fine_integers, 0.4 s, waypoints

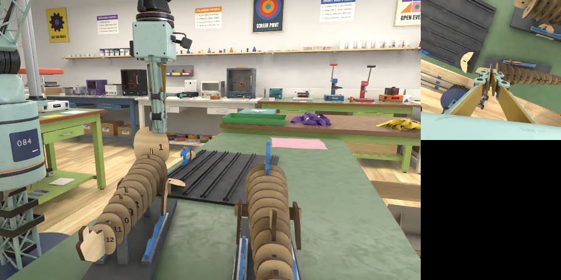R 860 -209 243, 0 0 -100, 26 -96 0, 4. Camera 1202 -857 363, -29 93 -22, 95 30 0
85967,-20861,24291,-31135,-4184,63,436

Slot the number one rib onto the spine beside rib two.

85965,-20860,23204,-31137,-4178,48,0
